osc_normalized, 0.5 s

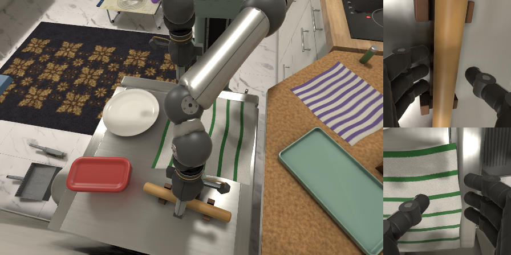R 391 -88 962, 0 1 -100, -100 7 0, 40, tips 0 -30 145, 23 28 146, 0 28 146, -23 28 146. L 761 -37 885, 28 -6 -96, 94 -21 29, 42, tips 0 31 145, 23 -29 147, 0 -29 147, -23 -29 147. Camera 849 3 1465, -48 -8 -88, -12 99 -2

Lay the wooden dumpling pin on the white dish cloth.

[0.000, 0.000, 0.000, 0.000, 0.000, 0.000, 0.36, 0.000, 0.000, 0.000, 0.000, 0.000, 0.000, 0.000, 0.000, 0.000, 0.000, 0.000, 0.000, -0.006, 0.002, -0.001, 0.000, 0.000, 0.000, 0.47, 0.000, -0.040, 0.000, 0.000, 0.045, 0.004, 0.000, 0.045, 0.004, 0.000, 0.045, 0.004]
